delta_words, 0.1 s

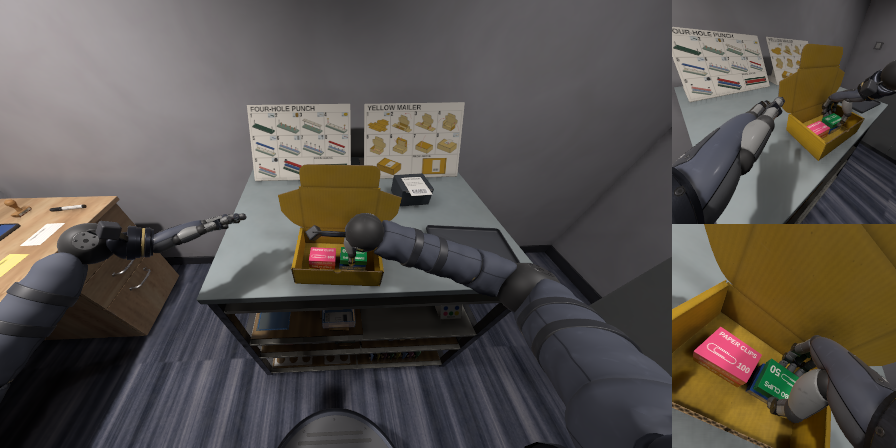R 44 502 400, 0 100 0, 4 0 100, 43, tips 15 16 124, 21 75 125, 4 75 125, -12 74 122, -28 72 109. L -258 413 326, 70 70 -15, -34 15 -93, 29, tips 56 -104 74, 27 -143 97, 4 -154 102, -17 -145 97, -40 -123 85. Base. Head -2 44. Camera 1409, 0 69 72, 100 0 0

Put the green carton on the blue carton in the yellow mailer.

R down 4 tipaway 0 close 15t500512498i500493499m501496498r500497500l500500500 L right 0 close 1t499500500i500500500m500501500r500500500l500499499 B500500500
